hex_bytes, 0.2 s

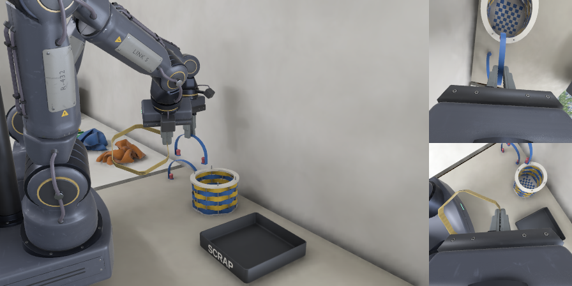R -123 284 922, -10 83 54, 98 0 19, 0. L -86 360 1227, 0 100 0, -67 0 -74, 11. Base. Camera 576, 0 31 95, 100 1 0

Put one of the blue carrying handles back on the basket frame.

800800800800800800FFF9147DB7F27F47F8869EEB800800800
